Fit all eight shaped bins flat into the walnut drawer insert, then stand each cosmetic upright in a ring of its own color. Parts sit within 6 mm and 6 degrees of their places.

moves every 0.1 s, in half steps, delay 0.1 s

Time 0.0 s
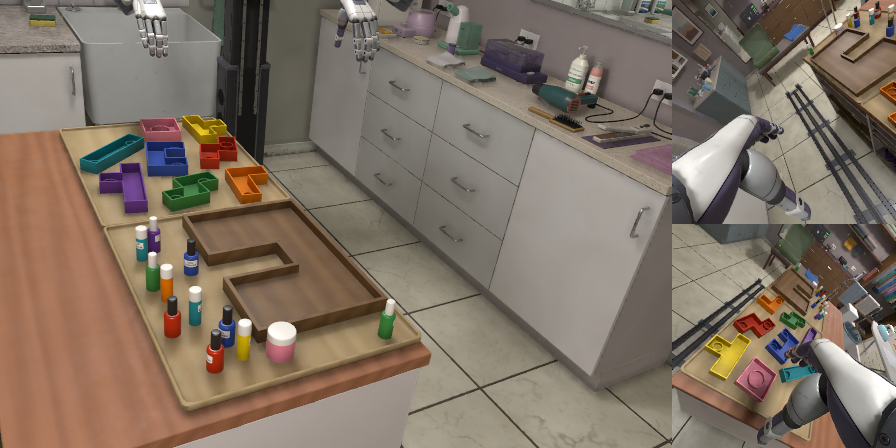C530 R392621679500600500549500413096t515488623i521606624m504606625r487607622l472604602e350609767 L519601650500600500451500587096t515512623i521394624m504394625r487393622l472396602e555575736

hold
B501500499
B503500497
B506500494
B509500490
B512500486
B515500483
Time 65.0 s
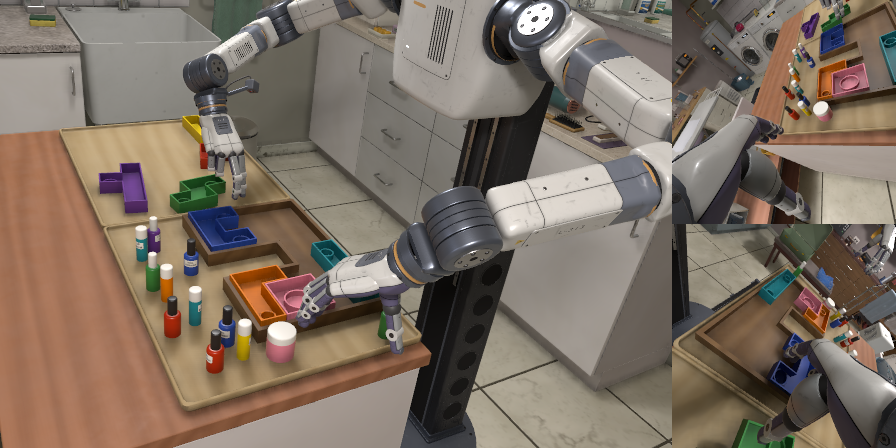C530 R458654558496600506554507416096t515488623i523606624m507606626r490540566l478539560e475589647 L519629412500600500589500454096t515512623i521394624m504394625r487393622l472396602e615562423

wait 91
R487504511498498500500
R473508526497496497500
R457514540497494497500
R446518550497492497500
R441522553495490497500
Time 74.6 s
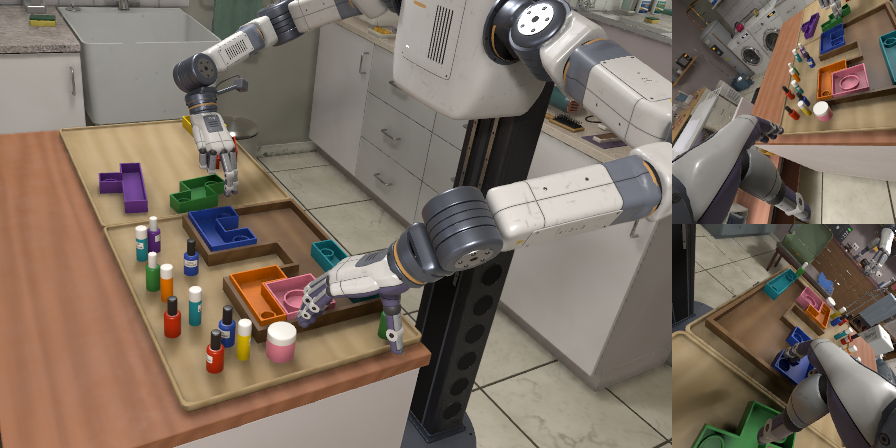C530 R451656564497600503557504418096t515488623i523606624m507606626r490540566l478539560e476589648 L519629412500600500589500454096t515512623i521394624m504394625r487393622l472396602e615562423

R444524550495490497500
R458526537497494497500
R473524524499496498500
R489516512
hold
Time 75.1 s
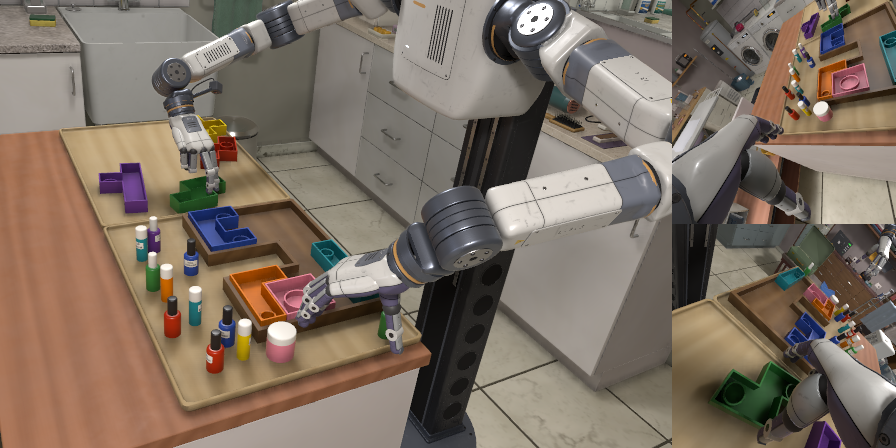C530 R440662575500600500563500422096t515488623i523606624m507606626r490540566l478539560e475590647 L519629412500600500589500454096t515512623i521394624m504394625r487393622l472396602e615562423

R500500500
hold
hold
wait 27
R498512501
R498524501500500502500
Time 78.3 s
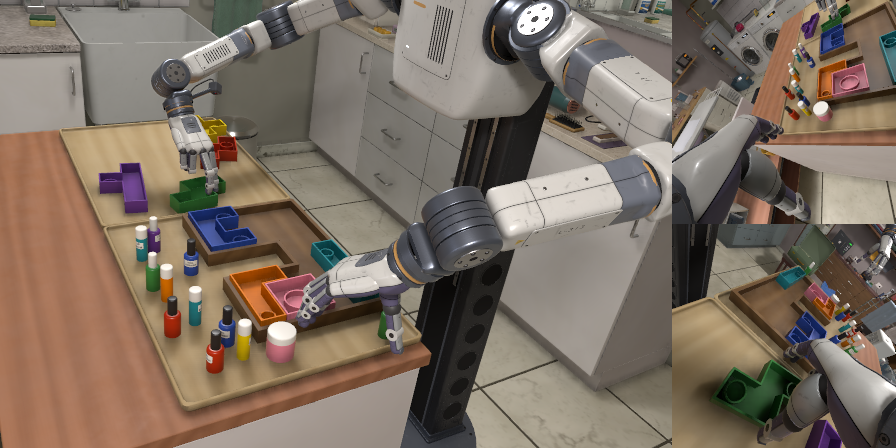C530 R440662575500600500563500422096t515488623i523606624m507606626r490540566l478539560e475590647 L519629412500600500589500454096t515512623i521394624m504394625r487393622l472396602e615562423

R500528500
R500526500
R500516500
hold
R500500500
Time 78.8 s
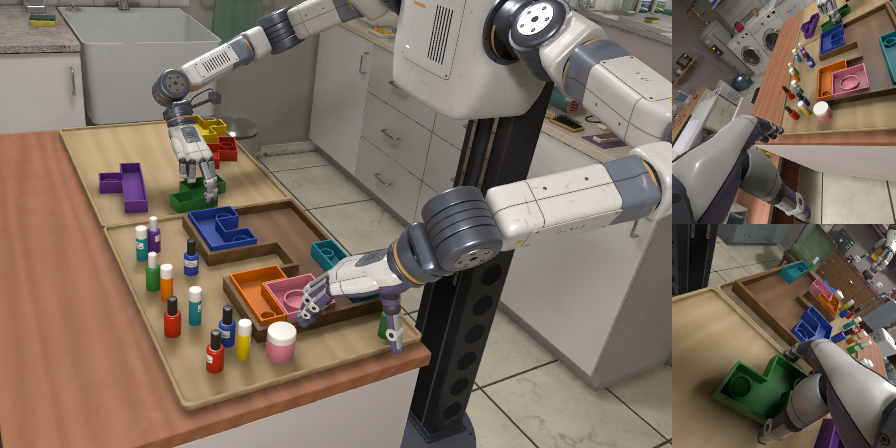C530 R440668575499600500563500422096t515488623i523606624m507606626r490540566l478539560e476593645 L519629412500600500589500454096t515512623i521394624m504394625r487393622l472396602e615562423

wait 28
Rt500510502i500492502m500495500
Ri500492502
Rt500509501i500493501
Rt500501500i501500500m500495500
hold
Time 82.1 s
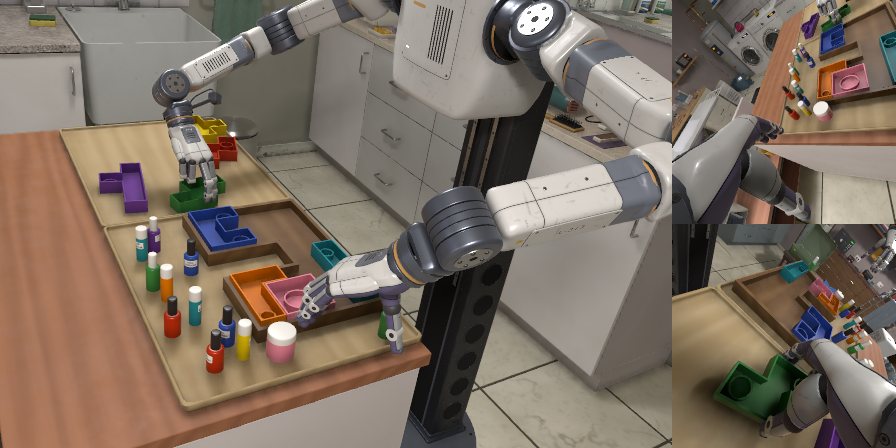C530 R440668575499600500563500422093t515494624i524601625m506602625r490540566l478539560e476593645 L519629412500600500589500454096t515512623i521394624m504394625r487393622l472396602e615562423

Rt500503501i500498500m499500500
Rt500517502i499492501m500496500r500500499l501500498
Rt500528502i499487502m500490501r500500497l501500497
R500494500t501535500i499484502m500485500
R500476500t501533500r500500497l501500497
R503456497i499482503m500484500r500500497
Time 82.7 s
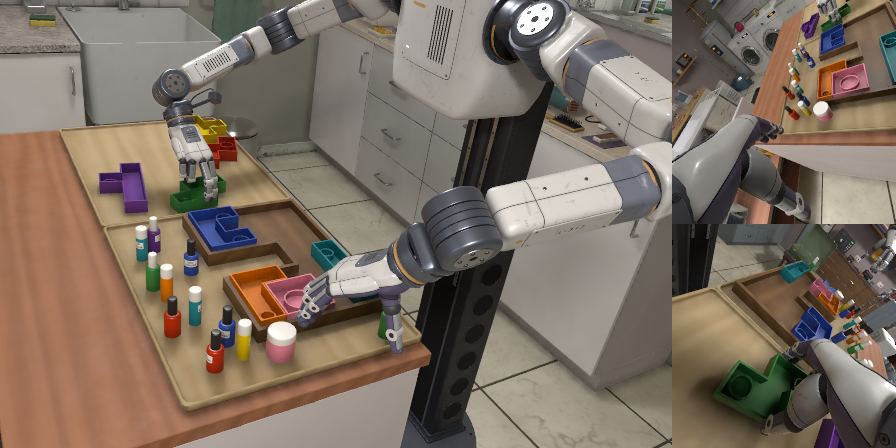C530 R440667575499600500563500422089t515497624i524601625m506601625r490540563l479539557e476593645 L519629412500600500589500454096t515512623i521394624m504394625r487393622l472396602e615562423

R521442483502502500500l501500498
R540442465504506501500r500500497l500500498e499474520
R559460449505510503500e499482512
R574478438505510503500r500500497l500500498
R579488432505510503500
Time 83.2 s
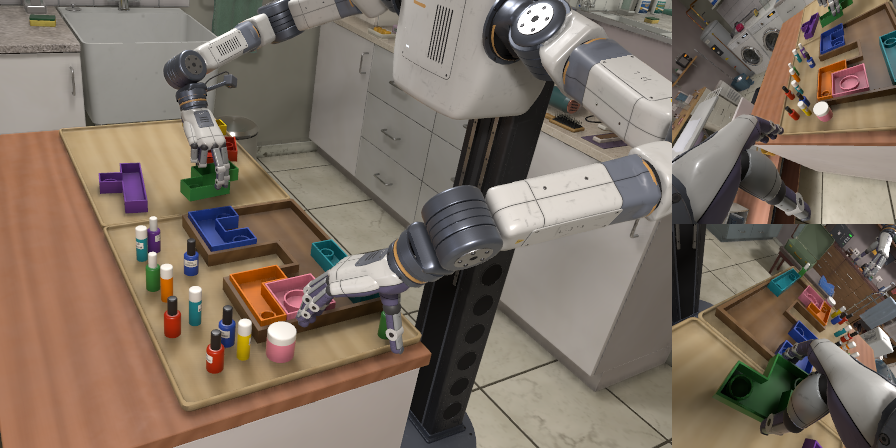C530 R449655567497600503559504419089t515497625i524601625m507601625r490540560l479539554e475588649 L519629412500600500589500454096t515512623i521394624m504394625r487393622l472396602e615562423

R580492430505512503500r500501498l500501498
R577494435504512501500
R571498442504510501500
R556504452503508503500r499501499l500501499
R540510465502506500500
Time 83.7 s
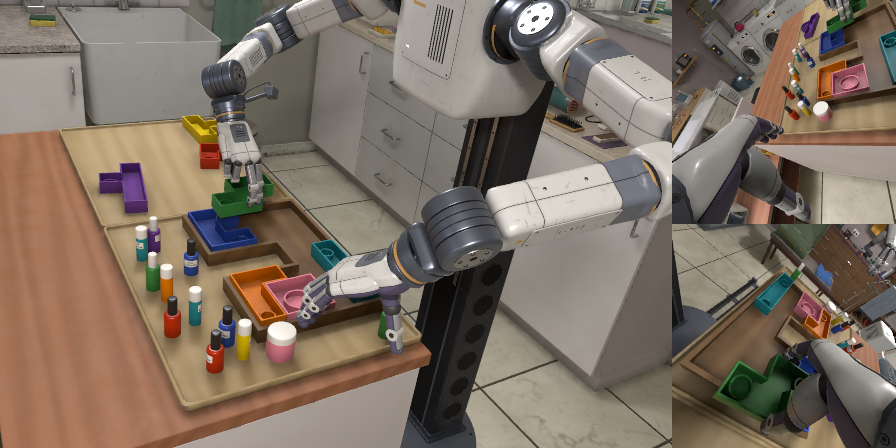C530 R469654550495600508550510414089t515497625i524601625m507601625r491541557l479540552e475592644 L519629412500600500589500454096t515512623i521394624m504394625r487393622l472396602e615562423

R519508482
Rr500502499l500501499
hold
hold
R500504502502502500500
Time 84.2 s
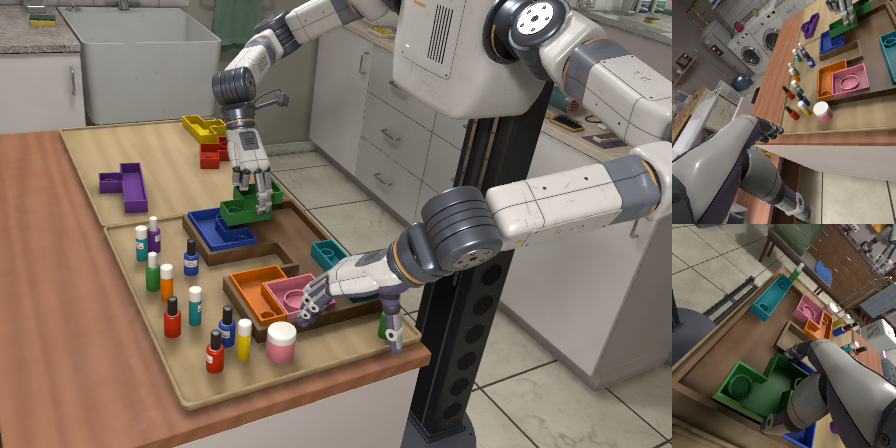C530 R473655546495599509549510413089t515497625i524601625m507601625r490543556l478542551e475595641 L519629412500600500589500454096t515512623i521394624m504394625r487393622l472396602e615562423

R497510503
R499510504502502500500
R500508502
R500506500
R500504498
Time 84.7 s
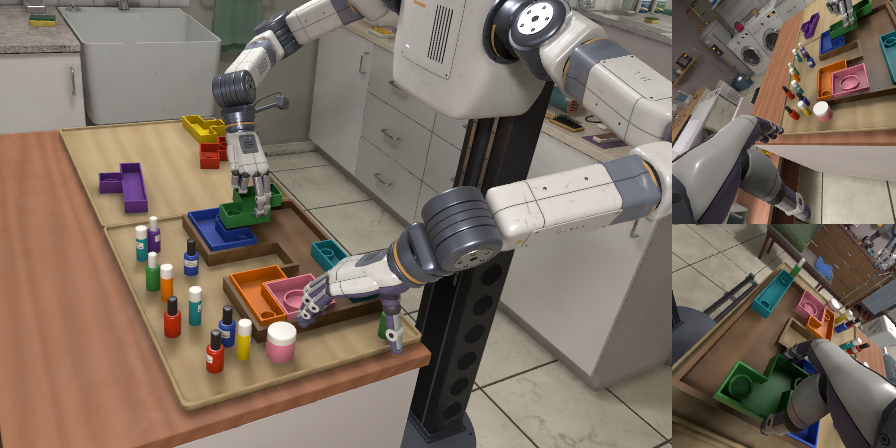C530 R472657547495599510547511413089t515497625i524601625m507601625r490543556l478542551e475596641 L519629412500600500589500454096t515512623i521394624m504394625r487393622l472396602e615562423

R500504498
R503506497
R502510499
R500512500
R500514500
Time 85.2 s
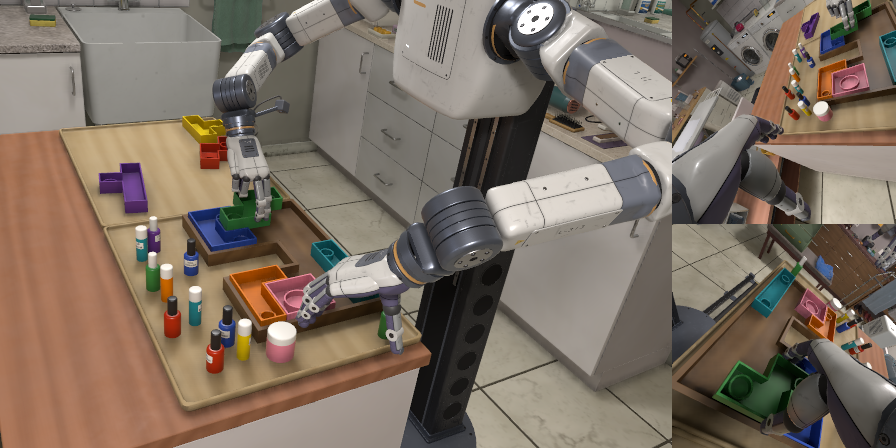C530 R473659547495599510547511413089t515497625i524601625m507601625r490543556l478542551e476597640 L519629412500600500589500454096t515512623i521394624m504394625r487393622l472396602e615562423

R500514500
R500512500
R500512500498500500500
R497514503489500495500t502531500m499484500
R496516507484500492500
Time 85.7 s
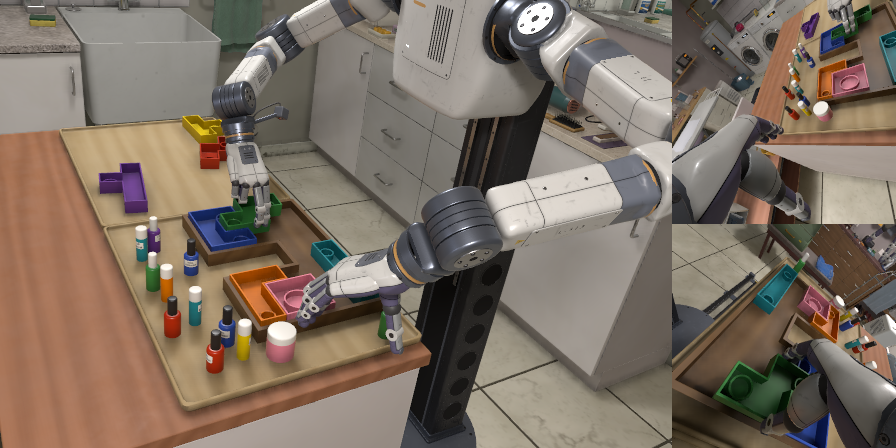C530 R473663547495599510547511413089t515496624i524601625m507601625r490543556l478542551e476598640 L519629412500600500589500454096t515512623i521394624m504394625r487393622l472396602e615562423

R494516507487500493500
R493514502
hold
hold
hold
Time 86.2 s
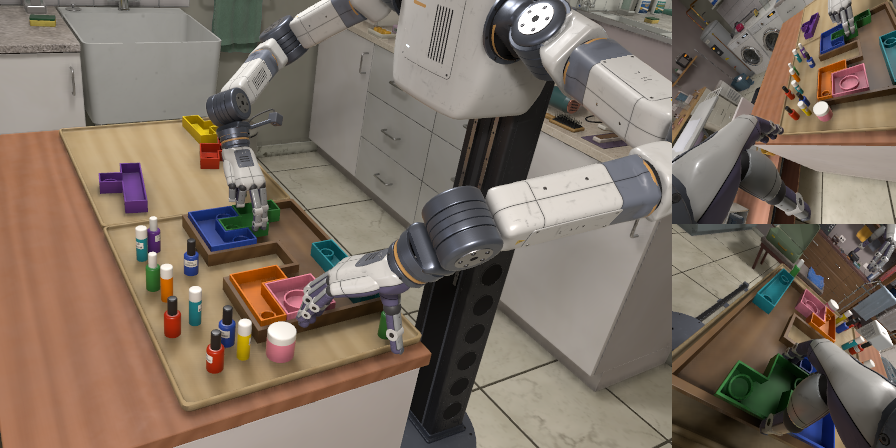C530 R472666547500600501548501412089t515496624i524601625m506601625r490543556l478542551e479599642 L519629412500600500589500454096t515512623i521394624m504394625r487393622l472396602e615562423

hold
Rt501516502i499491502m500492501
R498498500t500499500i500499500m500499500
R498496500t500498500i500502500m500502500
R500492502t500496500i500503500m500504500
R500478502t500494499i500504499m500505500r500499502l500499501
R500468500r500497503l501498505
R500476498r500498506l500499504
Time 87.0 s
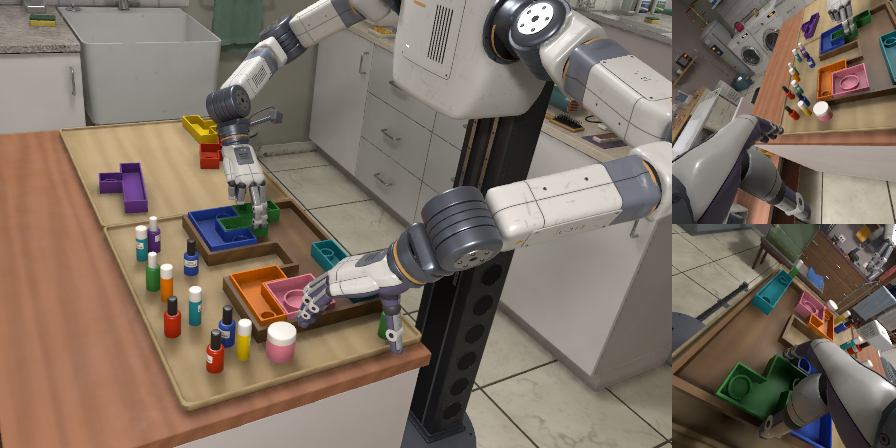C530 R471664547500600501548501412096t515491624i524604625m506605626r490543556l478542551e478598643 L519629412500600500589500454096t515512623i521394624m504394625r487393622l472396602e615562423

Rr500499504l501498504
Rr500500503l500499504
Rr500500502l501499504
R500500502500502500500t500505501i500495500m500494500r500500504l500500504
R490498506500508500500t500511501i500489500m500488500r500500504
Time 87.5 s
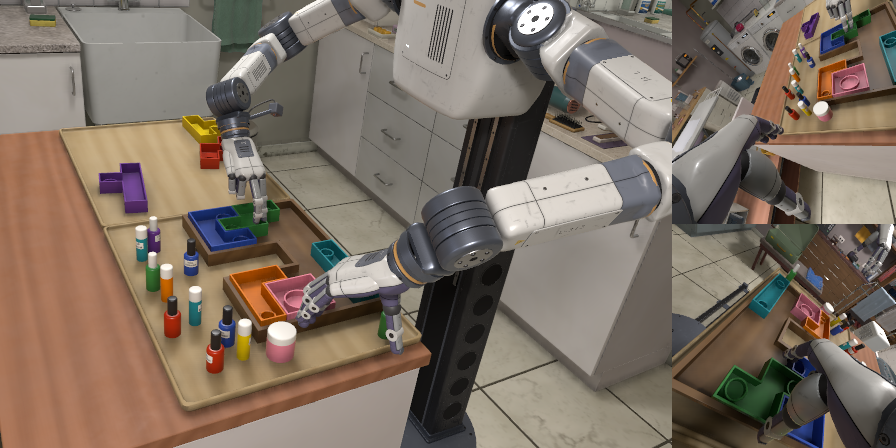C530 R472661547500600501548501412096t515488623i524604625m506607625r490540562l478539557e478597643 L519629412500600500589500454096t515512623i521394624m504394625r487393622l472396602e615562423

R477494509500516500500t500511501i500490500m500488500
R464496511500526500500t500513500m500488500
R453498515500536500500t500512500i500492499m500488500
R448498518500538500500t500502500i500499500m500499500e503484521
R448498518500538502500t500512500i500492500m500494499r500500498l501500498e503484521
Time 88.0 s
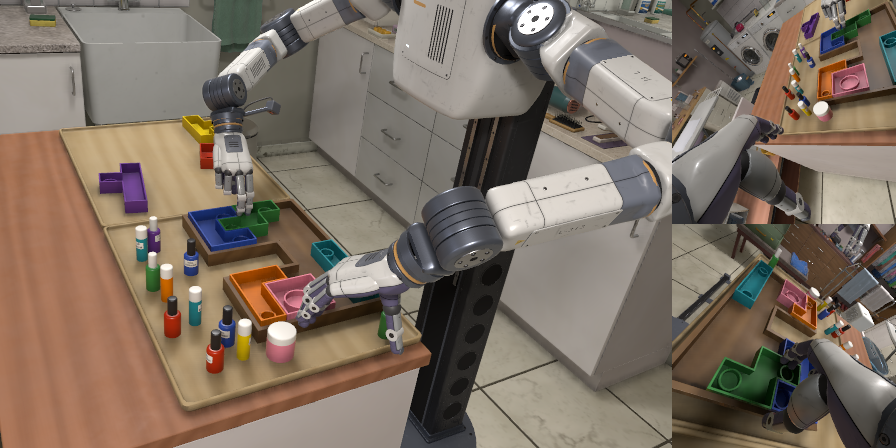C530 R464660549500600502530501405071t515505624i524591625m506590625r490540566l478539560e479595647 L519629412500600500589500454096t515512623i521394624m504394625r487393622l472396602e615562423

R446500517498540501500t500501500i500500499m500499500r499500500l501500500
R446500517498540501500t500512500i500494500m500493500r500500499l501500499
R448500518500540500500t500499500i500498500m500497500r500500501l500500501
R448500518500540500500t500509499i500494500m500495499r500500499l500500499
R446500517500540502500t500496500i500499500m500499500r500500501l500500501
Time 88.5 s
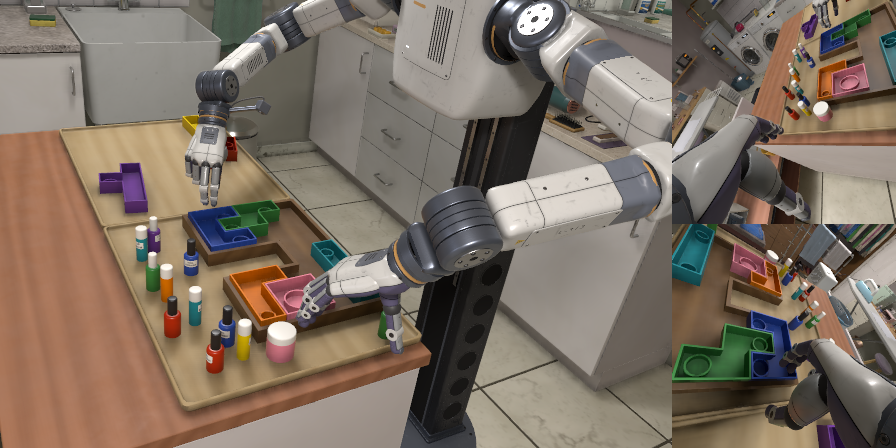C530 R450660554500600501494501400055t515514625i524584625m506584625r490540565l479539559e480592651 L519629412500600500589500454096t515512623i521394624m504394625r487393622l472396602e615562423

R446500517500538502500t500497500
R448500518500538500500m500501501
R450500516500538500500
R448498516500540502500
R448498518500540502500
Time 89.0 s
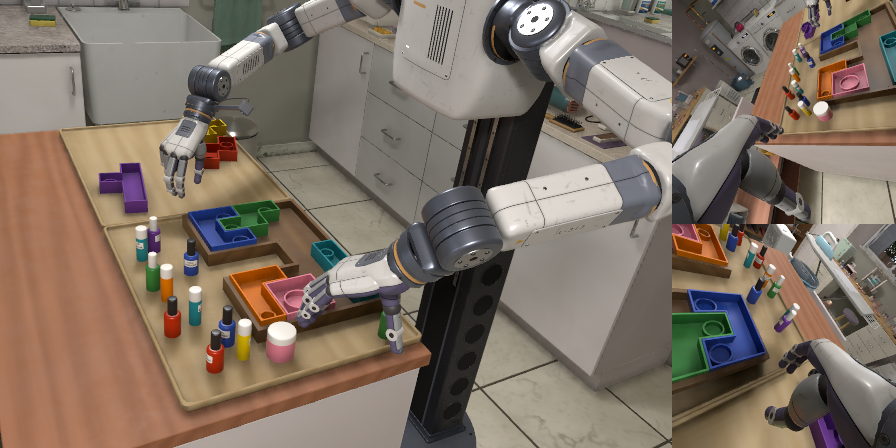C530 R436660559501600500458500409057t515511625i524583625m506583625r490540566l479539560e481593652 L519629412500600500589500454096t515512623i521394624m504394625r487393622l472396602e615562423

R448500518500538502500
R448502518502538500500
R448500518500540500500
R448500516500540502500
R450500516500538502500
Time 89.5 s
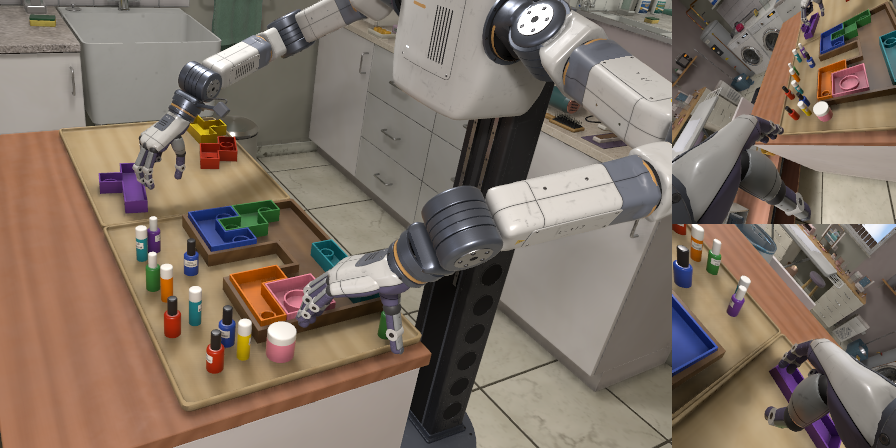C530 R423660563500600500431500428057t515511625i524583625m506583626r490540566l479539560e482596650 L519629412500600500589500454096t515512623i521394624m504394625r487393622l472396602e615562423

R453502515502534500500
R453504515502534500500
R455506513500532502500
R462510513500528502500
R473512510502522500500
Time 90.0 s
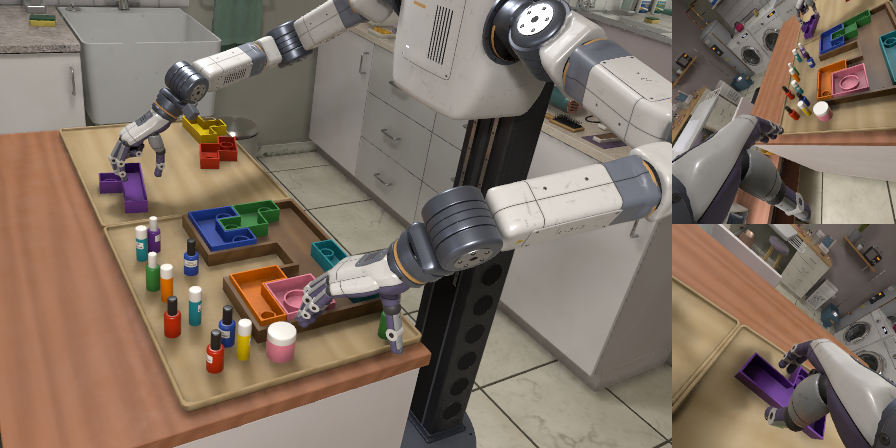C530 R409660568499600500409499458057t515511625i524583625m506583626r490540566l479539560e481601644 L519629412500600500589500454096t515512623i521394624m504394625r487393622l472396602e615562423

R486510505
R496504501
hold
hold
R500510500498502500500
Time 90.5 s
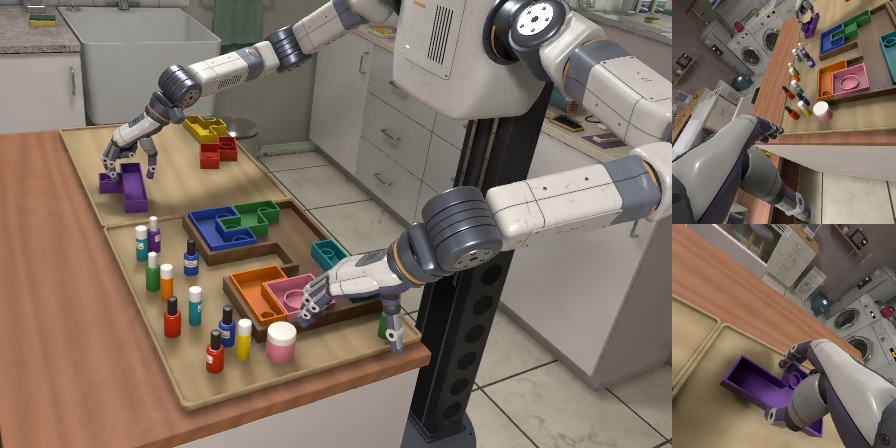C530 R405662569499600501406500467057t515511625i524583625m506583626r490540566l479539560e481603641 L519629412500600500589500454096t515512623i521394624m504394625r487393622l472396602e615562423

R500524500
R502530500
R502526500
R500516500
hold
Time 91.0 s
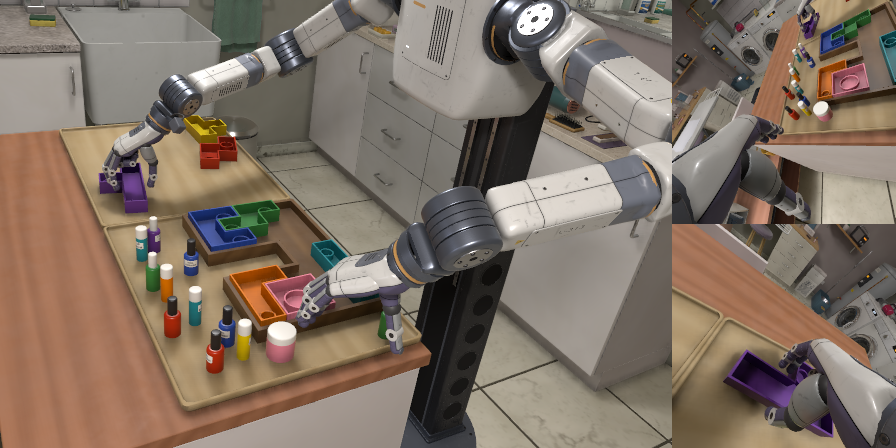C530 R405668569500600500405500468057t515511625i524583625m506583626r490540566l479539560e482605639 L519629412500600500589500454096t515512623i521394624m504394625r487393622l472396602e615562423

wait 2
Rt500505500i500495500m500495500
hold
Rt500505500i500495500m500495500
Rt500504500i500495500m500494500
Rt500504500i500495500m500494500
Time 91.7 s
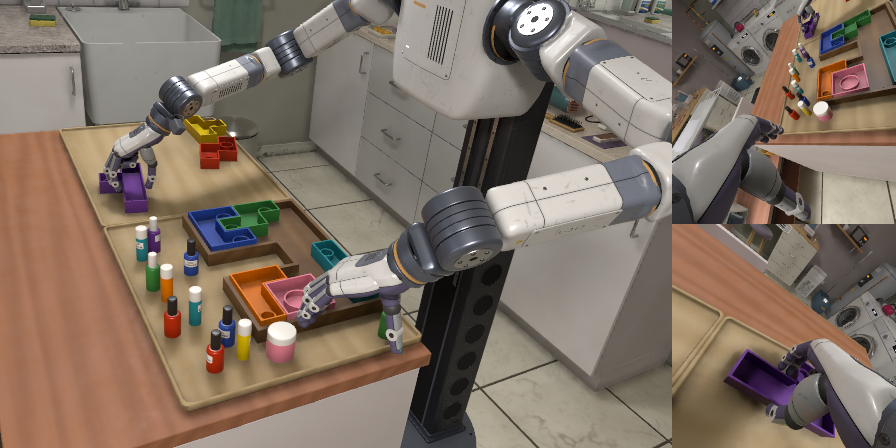C530 R405668569500600500405500468048t515515625i524578625m506578626r490540566l479539560e482605639 L519629412500600500589500454096t515512623i521394624m504394625r487393622l472396602e615562423

Rt500504500i500495500m500494500
Rt500501500i500499500m500499500
Rt501512498i499496499m500495498r500500498l500500498
Rt502524495i499491498m500490496r500500497
Rt502530492i499487497m500486495l501500497
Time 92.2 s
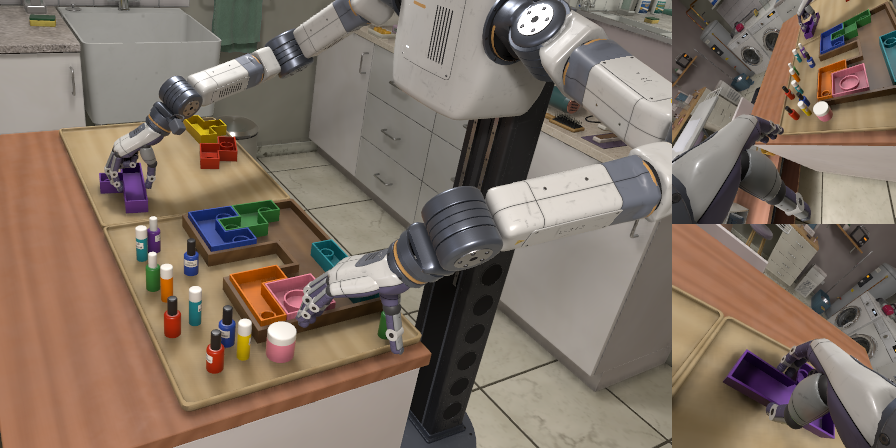C530 R405668569500600500405500468043t515517625i523575625m506575626r490540565l479539559e482605639 L519629412500600500589500454096t515512623i521394624m504394625r487393622l472396602e615562423

R500486500r500500497l501501497
R500464500t502529492i499485497m499485495r500500497e491482512
R513446491m499484495l501500498
R538442475500498502500r500500497l500500498
R565454457500496502500
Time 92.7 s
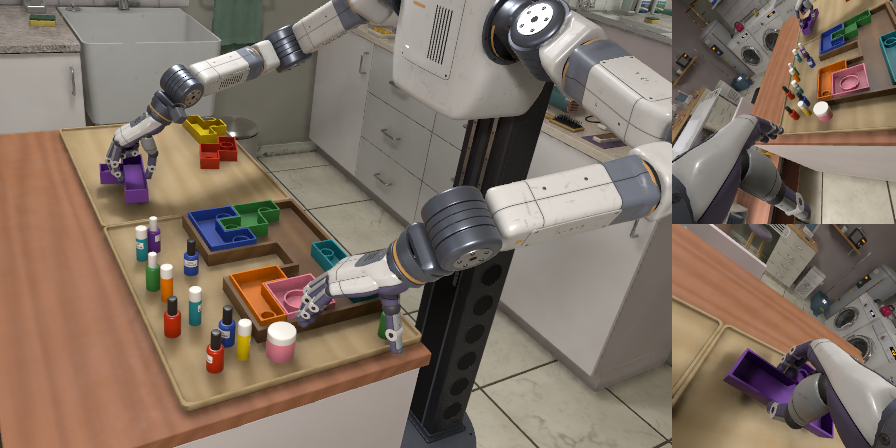C530 R407660568499600500405499468041t516518624i524574625m506574625r490540561l479540555e481602641 L519629412500600500589500454096t515512623i521394624m504394625r487393622l472396602e615562423

R582472445502496500500r500501497l500500498
R590490438502496500500
R593496437500496502500r500501498l500501498
R593498437500496500500
R593496437500494500500e512530468
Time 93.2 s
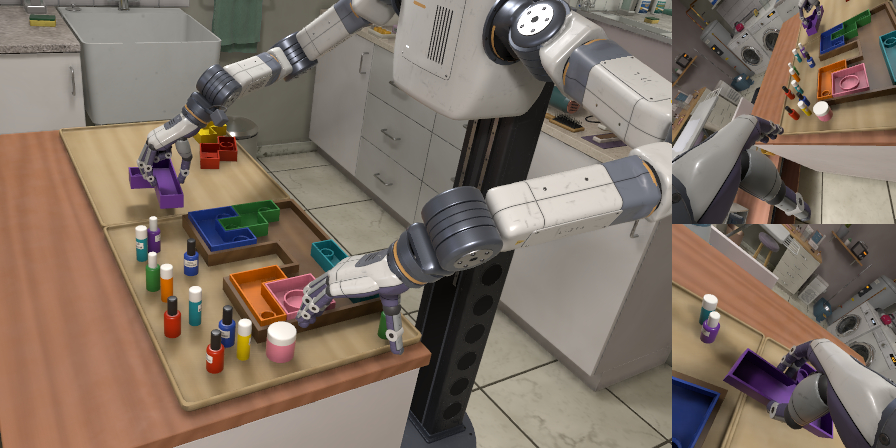C530 R429655553497600500407498464041t516518624i524574625m506574625r490541558l479540553e485607640 L519629412500600500589500454096t515512623i521394624m504394625r487393622l472396602e615562423

R593496437r499501499l500501499e513530464
R593498437501496502500e517534459
R595498436501496502500e519538451
R592498439500496500500r500501499
R592496439500494500500
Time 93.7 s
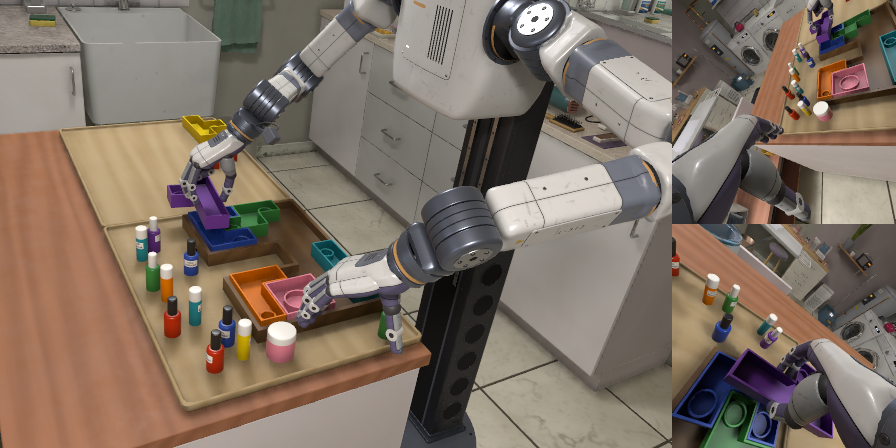C530 R452654537496600500408496461041t516518624i524574625m506574625r490542557l478542552e489616630 L519629412500600500589500454096t515512623i521394624m504394625r487393622l472396602e615562423

R590496438
R593496437501496502500
R593498437501496502500e528528433
R593498437500494500500e530524431
R590496438500494500500e534522430
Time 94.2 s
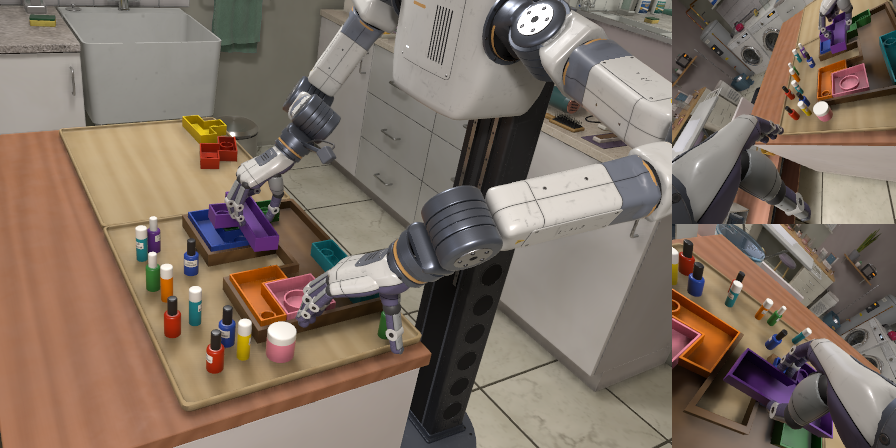C530 R479653519495600500410495457041t516518624i524574625m506574625r490543556l478542551e497625613 L519629412500600500589500454096t515512623i521394624m504394625r487393622l472396602e615562423

R592496439e539520427
R592498439500496502500e542516426
R592498439500496502500e543512428
R585500441501496502500e544506433
R575504449500496500500e540504442
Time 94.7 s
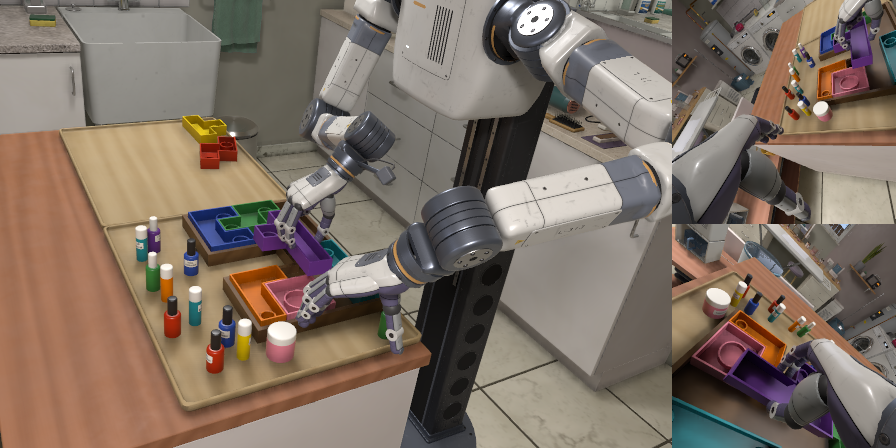C530 R504653502493600500412494453041t516518624i524574625m506574625r490543556l478542551e507630593 L519629412500600500589500454096t515512623i521394624m504394625r487393622l472396602e615562423

R560510460500496500500
R537512476
R515506491
hold
hold
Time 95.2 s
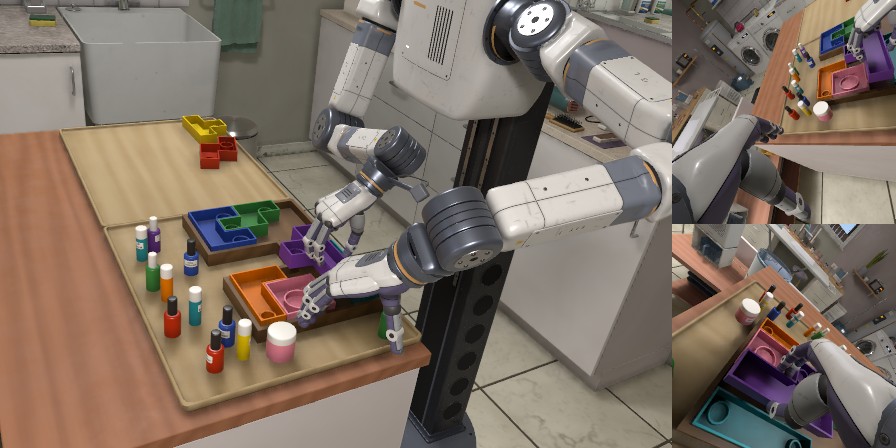C530 R515655495493600500413494452041t516518624i524574625m506574625r490543556l478542551e515631584 L519629412500600500589500454096t515512623i521394624m504394625r487393622l472396602e615562423

hold
R500504500501500502500
R502508500503500503500
R502508500
R501508502503500503500
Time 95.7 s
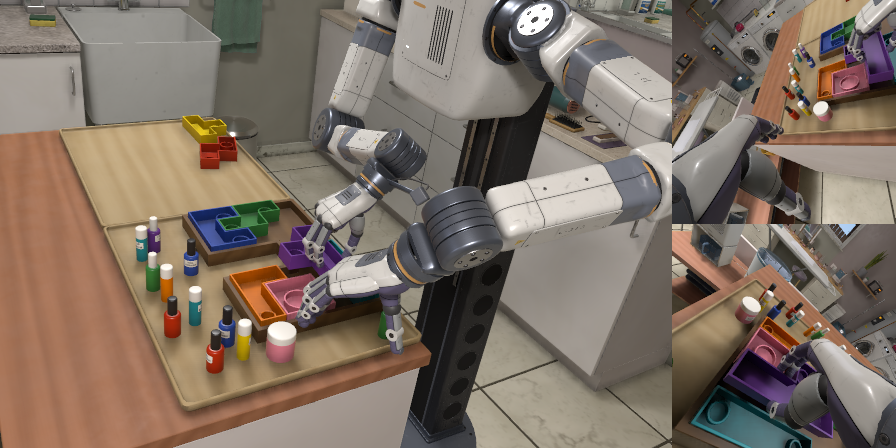C530 R515656495492600501413494451041t516518624i524574625m506574625r490543556l478542551e515631583 L519629412500600500589500454096t515512623i521394624m504394625r487393622l472396602e615562423

R500508502
R500506500
R500506500t501529492m500485495
R500506500
hold
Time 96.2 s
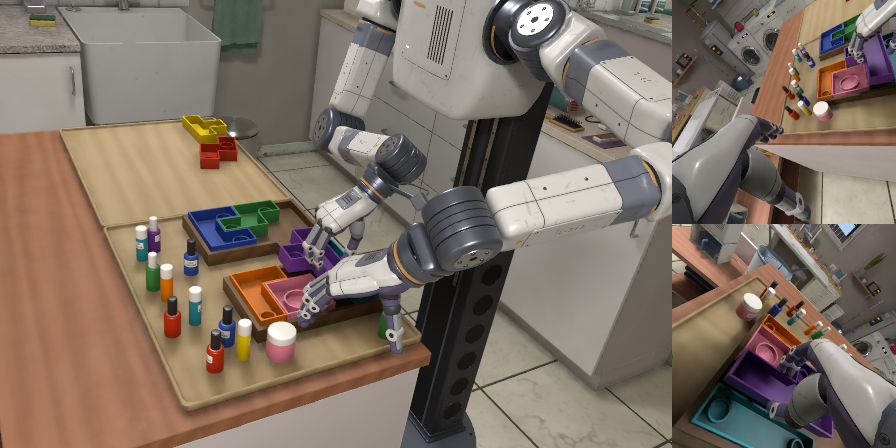C530 R515658495491600503413493451041t515518624i524574625m507574625r490543556l478542551e515631584 L519629412500600500589500454096t515512623i521394624m504394625r487393622l472396602e615562423

R502502500
R502506500
R502508500
R500510500
R500510500
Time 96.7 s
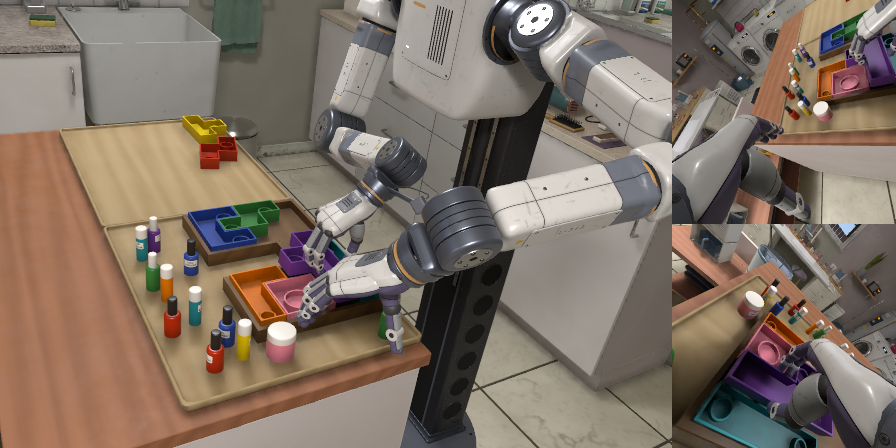C530 R515659495491600503413493451041t515518624i524574625m507574625r490543556l478542551e516631584 L519629412500600500589500454096t515512623i521394624m504394625r487393622l472396602e615562423

R500510498
R503508497
R503508497
R500510498500500498500
R496510499500498492500
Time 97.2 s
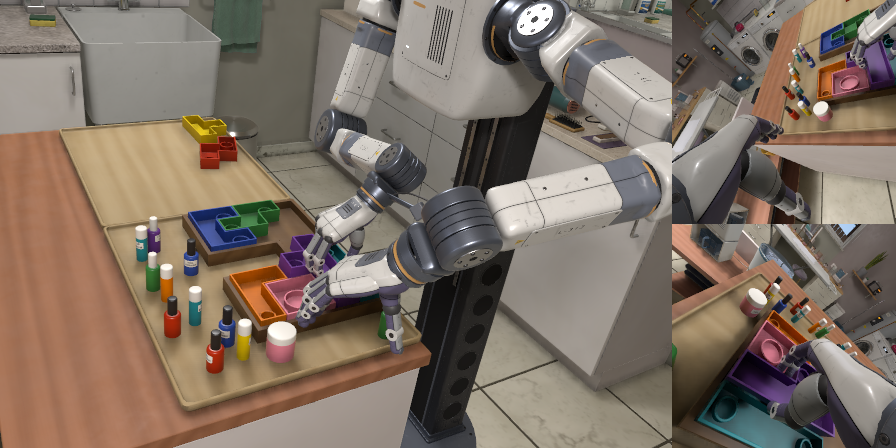C530 R515662495491600503413493451041t515518624i524574625m507574625r490543556l478542551e516632584 L519629412500600500589500454096t515512623i521394624m504394625r487393622l472396602e615562423

R494508500500498485500
R494506500499500489500
R496506499
hold
hold
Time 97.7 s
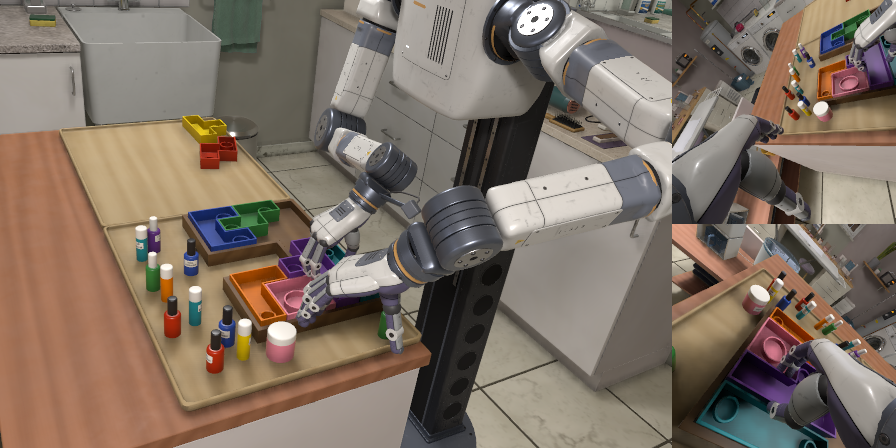C530 R515664495498600502413499451041t515518624i524574625m507574625r490543556l478542551e516632585 L519629412500600500589500454096t515512623i521394624m504394625r487393622l472396602e615562423

R500504500
hold
Rt502523495i499489498m499489497
Rt500508499i499496499m500496499
R500502500t500499500i500501500m500501500
R500498500t500497500i500503500m500503500
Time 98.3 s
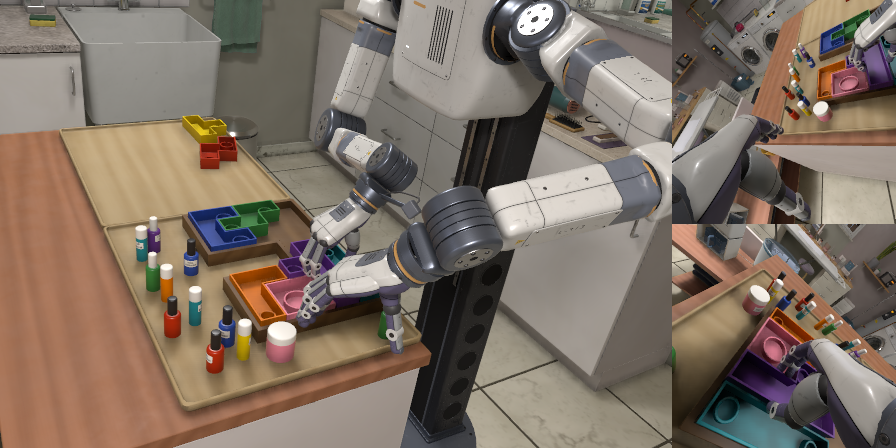C530 R515664495498600502413499451042t515518624i524574625m507574625r490543556l478542551e516632585 L519629412500600500589500454096t515512623i521394624m504394625r487393622l472396602e615562423

R500494502t500496500i500505500m500505500
R496476507t500492500i500510500m500509500r500500503l500499501e488496499
R489462518t500494500i500507500m500507500r500499504l501497503
R474466547t500497500i500504500m500504500r500498507l501498505
R459480578r500499504l500499503
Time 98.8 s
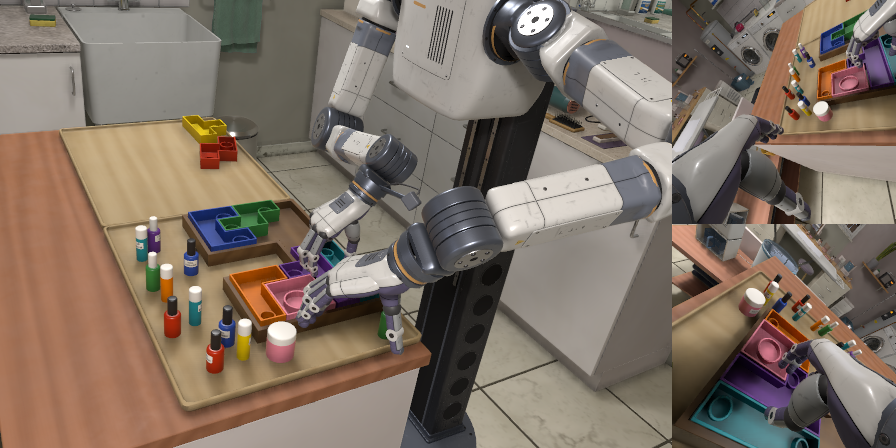C530 R514659496498600502413499451059t515510625i524583625m507583625r490542558l478540553e514631586 L519629412500600500589500454096t515512623i521394624m504394625r487393622l472396602e615562423

R451490595t500501500r500501504l500500502e463496596
R447496600r500500502l500500502e461488604
R448500598r500500502e464482608
R450502597500498498500e470476608
R448500598r500499501l501500502e471466614
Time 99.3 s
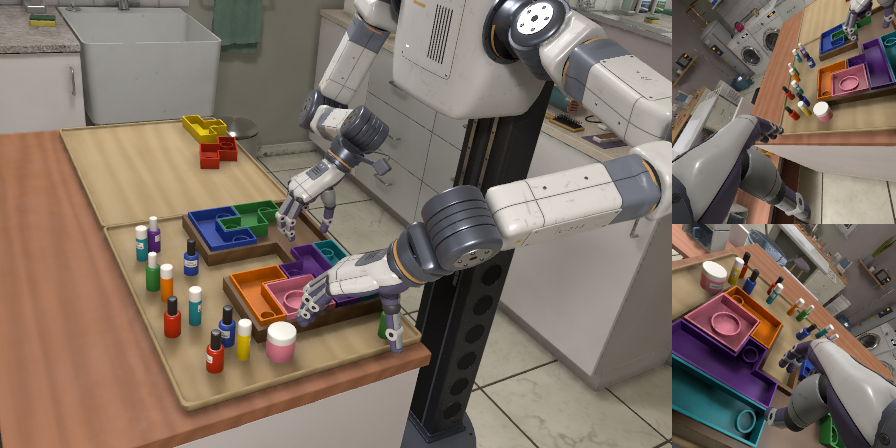C530 R501656520498600502413499451059t515510625i524584625m507584625r490541564l478539557e505629610 L519629412500600500589500454096t515512623i521394624m504394625r487393622l472396602e615562423

R448500596500500500500r500499501e473456613
R448500596e477446612
R448502598r500500501l500500501e479434612
R448502598e482422611
R448500598e483410605
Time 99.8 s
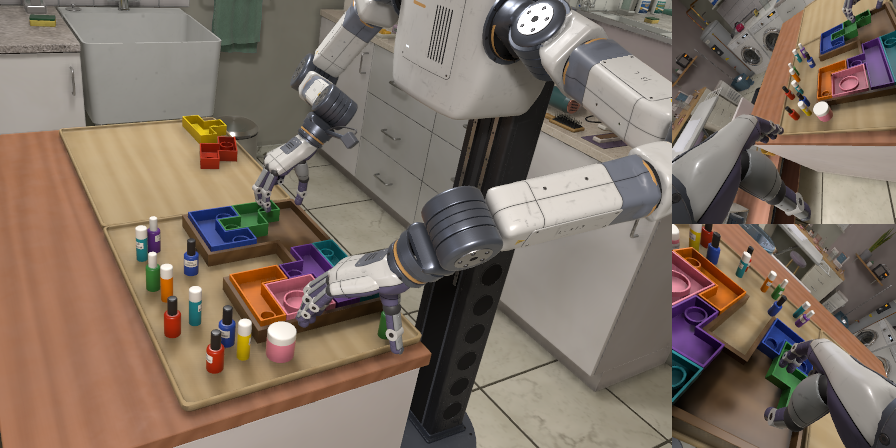C530 R487656547498600502413499450059t515510625i524584625m507584625r490540566l479539559e499616641 L519629412500600500589500454096t515512623i521394624m504394625r487393622l472396602e615562423

R448500598
R448500598500498500500
R448500596
R448500596
R448500598
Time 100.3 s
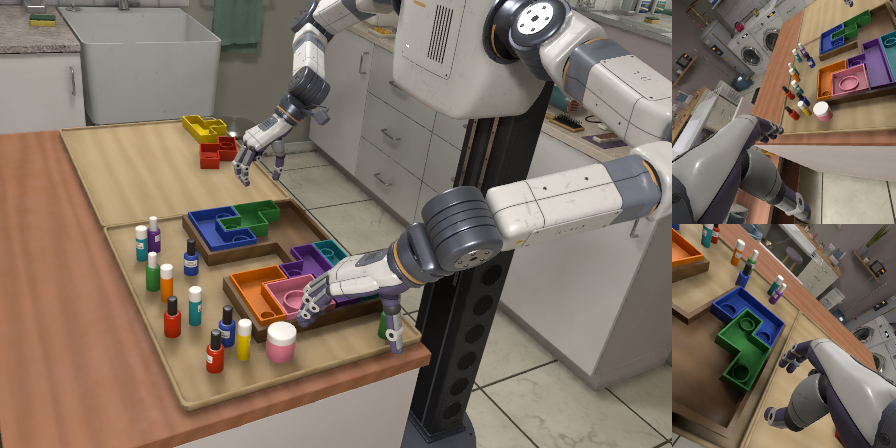C530 R473656573498600501414499449059t515510625i524584625m507584625r490541566l479539560e495589667 L519629412500600500589500454096t515512623i521394624m504394625r487393622l472396602e615562423

R448500596498500500500
R448500598
R448500598
R448500596
R448500596
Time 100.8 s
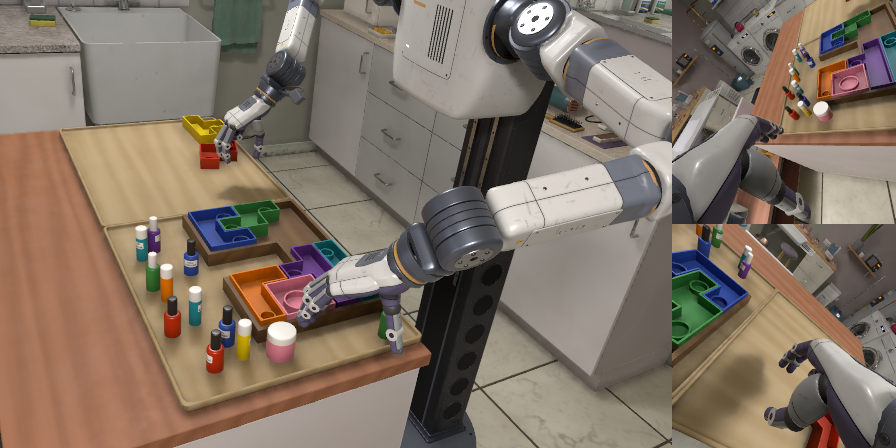C530 R459656599499600501414499449059t515510625i524584625m507584625r490541566l479539560e495557676 L519629412500600500589500454096t515512623i521394624m504394625r487393622l472396602e615562423

R448500598
R448500598
R448500596
R451502593500498500500
R463500573
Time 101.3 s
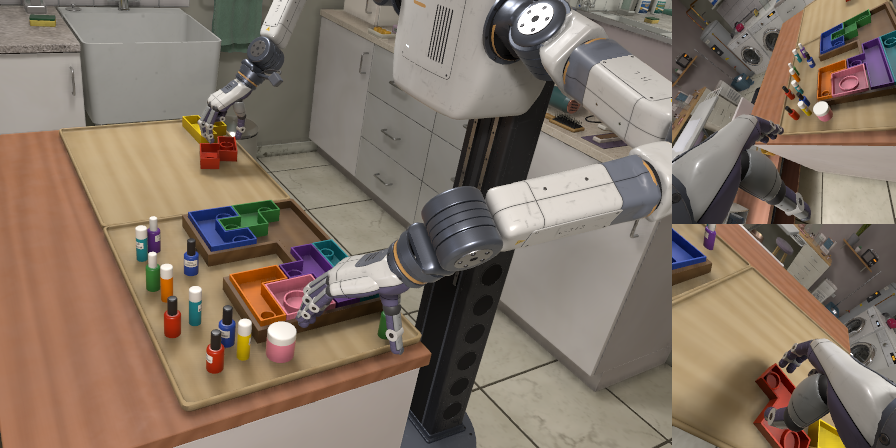C530 R445656626499600501414499449059t515510625i524584625m507584625r490541566l479539560e495541676 L519629412500600500589500454096t515512623i521394624m504394625r487393622l472396602e615562423

R474500553
R479500542
R480500538
R480500538500500498500
R479500540
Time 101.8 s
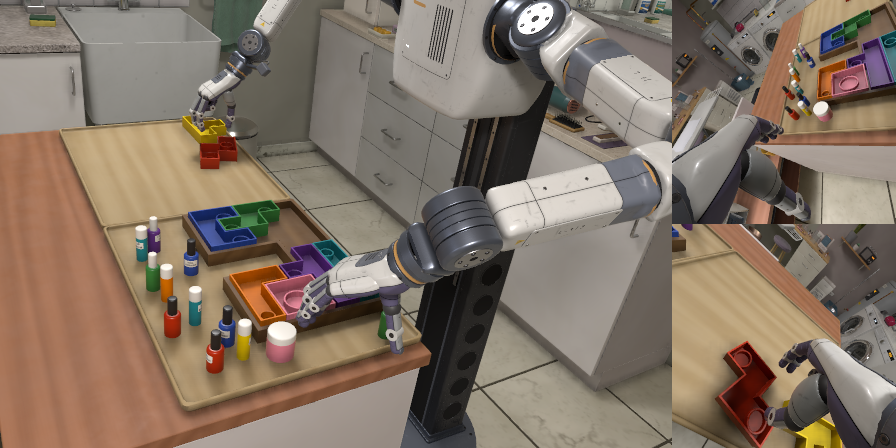C530 R438656641499600500414499449059t515510625i524584625m507584625r490541566l479539560e500543679 L519629412500600500589500454096t515512623i521394624m504394625r487393622l472396602e615562423

R479502540
R477500540
R479500540
R475500547
R464502567
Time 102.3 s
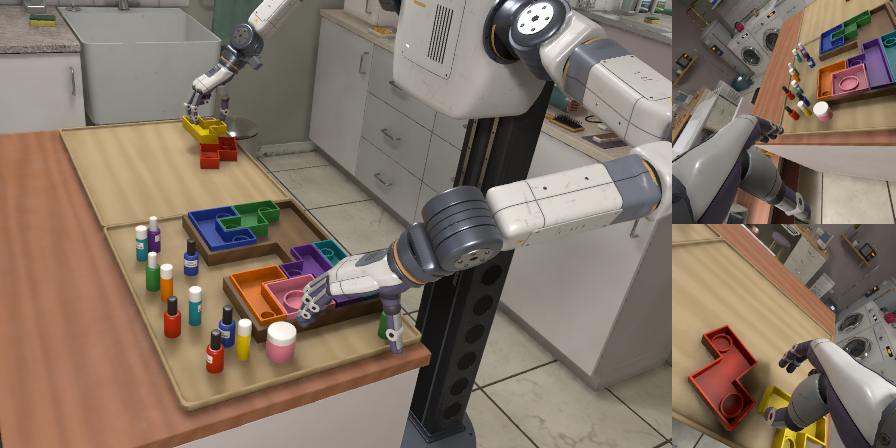C530 R432656652500600500414500448059t515510625i524584625m507584625r490541566l479539560e504548681 L519629412500600500589500454096t515512623i521394624m504394625r487393622l472396602e615562423

R453502585
R452508589498500500500
R457516578
R470528554
R482532529
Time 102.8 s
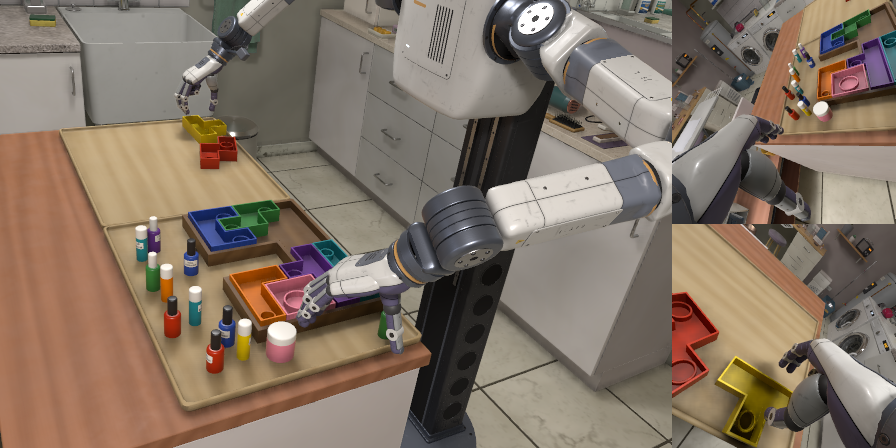C530 R421658672500600499414500448059t515510625i524584625m507584625r490541566l479539560e497553678 L519629412500600500589500454096t515512623i521394624m504394625r487393622l472396602e615562423

R493520513
hold
hold
hold
R498512500501498502500
